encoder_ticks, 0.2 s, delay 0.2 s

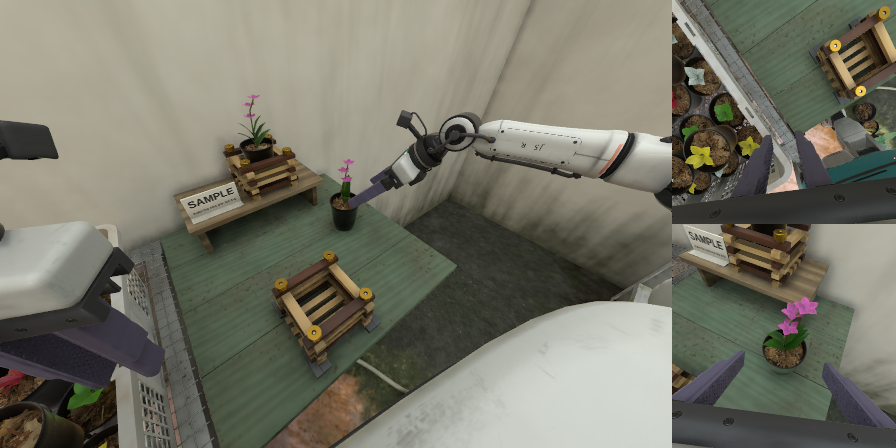R joints 101 78 -104 103 -81 45 -9, 559 -340 956, 56 36 -74, 51 -86 -3, 119. L joints 114 38 -82 125 119 -97 -104, 299 119 1049, 0 0 -100, -24 -97 -1, 35. Torso joints 331. Base. Camera 144 -38 1305, 65 -33 -68, -45 -89 0
3199,2935,863,3220,1130,2557,1948,119,3345,2477,1113,3472,3397,944,869,35,331,0,0,2048

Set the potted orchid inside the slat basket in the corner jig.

3136,2833,875,3077,1314,2487,1682,119,3345,2477,1114,3472,3397,943,869,34,331,0,0,2048
